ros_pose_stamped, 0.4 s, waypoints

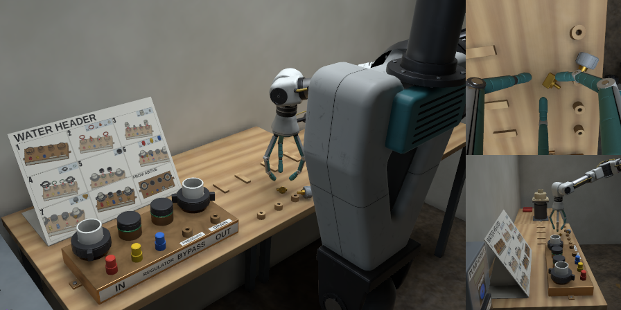R 573 -433 52, 0 0 -100, -80 60 0, 46, tips 0 -29 199, 26 15 199, -26 15 199. Base. Camera -285 510 787, 67 -58 -47, -65 -76 1
pose: {position: {x: 0.5731, y: -0.4331, z: 0.0518}, orientation: {x: 0.445, y: -0.896, z: 0.000, w: 0.002}}
gripper: {position: 0.0459}
thumb: {thumb_x: 0.0000, thumb_y: -0.0292, thumb_z: 0.1992}
index: {index_x: 0.0255, index_y: 0.0145, index_z: 0.1995}
middle: {middle_x: -0.0256, middle_y: 0.0145, middle_z: 0.1993}
base: {forward: 0.0000, left: 0.0000, turn_left: 0.000}

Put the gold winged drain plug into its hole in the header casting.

pose: {position: {x: 0.5735, y: -0.4322, z: 0.0121}, orientation: {x: 0.445, y: -0.896, z: 0.000, w: 0.002}}
thumb: {thumb_x: 0.0000, thumb_y: -0.0292, thumb_z: 0.1990}
index: {index_x: 0.0250, index_y: 0.0143, index_z: 0.1996}
middle: {middle_x: -0.0255, middle_y: 0.0142, middle_z: 0.1990}
base: {forward: -0.0001, left: -0.0001, turn_left: 0.000}
